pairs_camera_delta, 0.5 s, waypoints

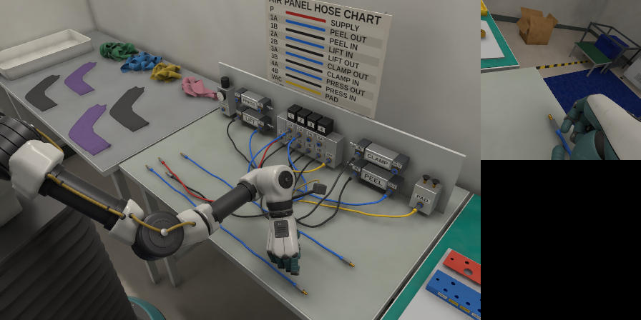R 142 262 948, 29 77 57, -16 63 -76, 9, tips 18 30 106, 18 64 108, 6 44 74, -10 41 66, -21 39 59. Base. Camera 854, -7 -77 -63

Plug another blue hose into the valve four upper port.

position x=-14 y=+36 z=-11 rotation rx=+0.5 ry=+5.0 rz=+5.1 grip=-1 thumb thumb_x=+0 thumb_y=+0 thumb_z=+0 index index_x=+0 index_y=-1 index_z=+0 middle middle_x=+0 middle_y=-1 middle_z=+0 ring ring_x=+0 ring_y=+0 ring_z=+0 little little_x=+0 little_y=+0 little_z=+0 | base forward=+0 left=+0 turn_left=+0.0
